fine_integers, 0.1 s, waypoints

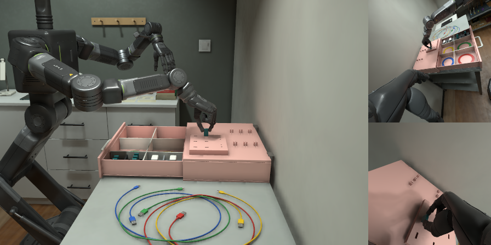R 676 -229 935, 6 0 -100, 100 -1 6, 5, tips 15 31 124, 16 58 125, 6 44 67, -9 40 59, -21 40 53. L 458 214 1085, 0 0 -100, -57 82 0, 96, tips 15 12 123, 21 -106 124, 4 -106 125, -13 -107 122, -28 -104 102. Base. Camera 641 -1363 1324, -4 95 -31, 100 4 0
67641,-22924,93452,22018,21862,699,479,1496,3139,12410,1605,5835,12528,604,4400,6668,-946,4008,5853,-2122,3986,5304,45753,21443,108515,-9383,29982,-33,9600,1503,1198,12309,2111,-10565,12424,399,-10618,12530,-1256,-10691,12154,-2816,-10437,10222,0,0,0

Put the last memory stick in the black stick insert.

67555,-22903,94525,21917,21954,526,0,1632,4246,12043,1762,4819,12171,604,4400,6368,-949,4079,5695,-2122,4085,5104,45779,21477,108494,-9395,29953,-18,9600,1502,1197,12309,2112,-10564,12424,399,-10618,12530,-1256,-10692,12153,-2816,-10436,10223,11,-58,-1
